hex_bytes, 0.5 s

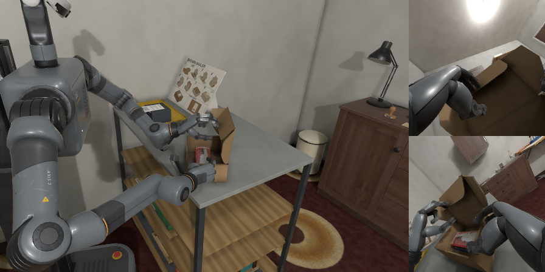R 11 537 827, -15 26 95, 99 -1 16, 28, tips 17 16 124, 26 77 125, 6 44 75, -13 40 67. L 54 475 959, 92 38 4, -38 92 -1, 42, tips 17 -18 123, 26 -78 124, 6 -75 123, -13 -40 67. Base. Camera 1447, 2 46 89, 100 -5 0

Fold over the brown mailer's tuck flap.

8008008008008008009E48008008008008008008008008008008008007FD81583C82380B7F07FC8008008007F981A8008007EC80C800800800800800800
